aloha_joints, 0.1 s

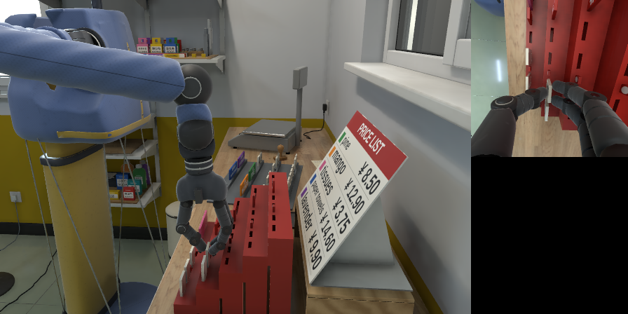R joints 108 74 -118 95 -75 3 100, 691 -666 127, 7 1 -100, 98 18 7, 6, tips 0 -14 176, 15 14 178, -15 14 178. Torso joints 836. Base. Camera 950 -1421 586, -23 92 -30, 97 24 -1
[1.884, 1.285, -2.066, 1.658, -1.302, 0.053, 1.754, 0.04, 0.000, -0.014, 0.176, 0.015, 0.014, 0.178, -0.015, 0.014, 0.178, 0.836, 0.000, 0.000, 0.000]

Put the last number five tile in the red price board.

[1.903, 1.286, -2.049, 1.672, -1.336, 0.060, 1.748, 0.16, 0.000, -0.025, 0.176, 0.015, 0.024, 0.178, -0.015, 0.023, 0.178, 0.836, 0.000, 0.000, 0.000]
